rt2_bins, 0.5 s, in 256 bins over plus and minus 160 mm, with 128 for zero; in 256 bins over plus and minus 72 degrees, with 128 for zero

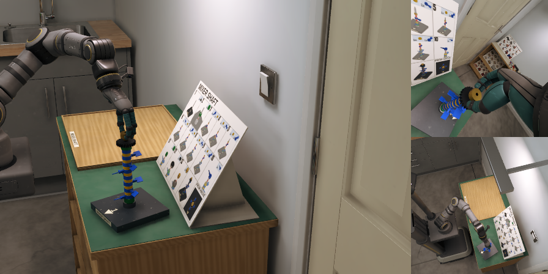R 411 -302 234, 0 1 -100, 22 -97 -1, 32, tips 14 17 105, 20 61 105, 6 62 105. Base. Camera 176 -1611 760, 30 87 -38, 95 -32 0

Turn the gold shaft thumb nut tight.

0 128 128 127 128 128 227 155 128 128 128 128 128 128 128 127 128 128 128 128
